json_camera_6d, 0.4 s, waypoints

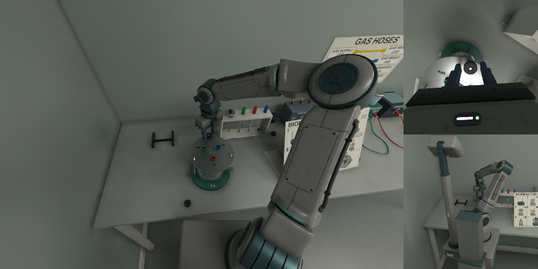R 32 0 741, 1 66 75, 78 -48 41, 41. Base. Camera 734, 0 -67 -74
{"arm": {"position": [0.032, 0.000, 0.741], "rotation": [-0.631, -0.575, 0.521, 0.776, -0.479, 0.411], "gripper": 0.041}, "base": [0.000, 0.000, 0.000]}

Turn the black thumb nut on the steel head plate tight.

{"arm": {"position": [0.032, 0.000, 0.741], "rotation": [-0.627, -0.577, 0.523, 0.779, -0.476, 0.408], "gripper": 0.022}, "base": [0.000, 0.000, 0.000]}
